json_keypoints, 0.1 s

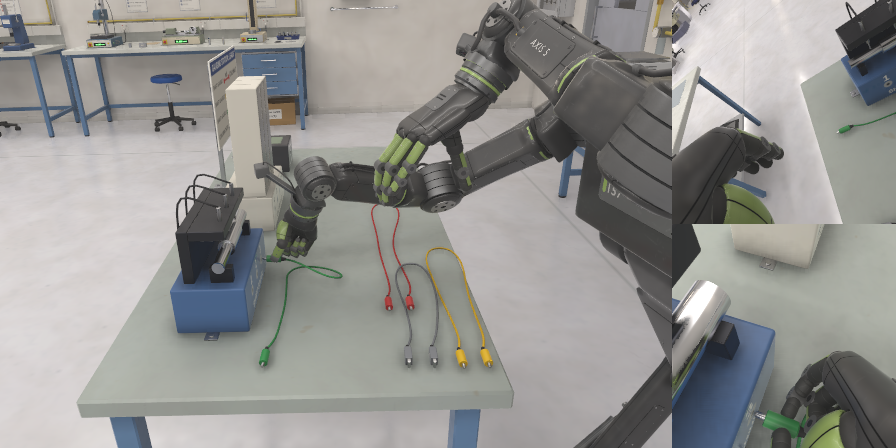R 618 -348 919, 49 21 -85, -23 -91 -35, 2, tips 19 35 106, 19 58 107, 6 45 62, -10 43 56, -22 42 51. L 427 -11 1188, 0 0 -100, -100 0 0, 96, tips 15 12 123, 21 -106 124, 4 -106 125, -13 -107 122, -28 -104 102. Base. Camera 670 632 1446, -17 -89 -41, -98 20 -3
{"right": {"points": [559.2, -373.1, 1020.7, 620.0, -338.5, 922.6, 615.0, -358.2, 915.0], "thumb": [18.7, 34.9, 105.8], "index": [18.7, 58.5, 107.1], "middle": [6.4, 44.7, 62.5], "ring": [-10.1, 43.1, 55.9], "little": [-22.3, 41.7, 50.6]}, "left": {"points": [427.4, -11.2, 1308.0, 369.1, -11.1, 1188.1, 485.1, -10.9, 1187.8], "thumb": [15.0, 12.0, 123.1], "index": [21.1, -105.6, 124.2], "middle": [4.0, -106.2, 125.3], "ring": [-12.6, -106.9, 121.5], "little": [-28.2, -104.4, 102.2]}, "base": [0.0, 0.0, 0.000]}

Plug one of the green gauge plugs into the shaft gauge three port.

{"right": {"points": [563.8, -373.5, 1021.0, 624.7, -340.0, 922.7, 620.1, -358.1, 915.7], "thumb": [19.6, 40.1, 103.7], "index": [19.6, 52.9, 104.1], "middle": [6.4, 44.8, 62.4], "ring": [-10.3, 42.5, 56.3], "little": [-22.0, 41.7, 50.5]}, "left": {"points": [426.9, -11.4, 1308.1, 368.7, -11.2, 1188.3, 484.7, -11.1, 1188.0]}, "base": [-0.1, 0.2, 0.000]}
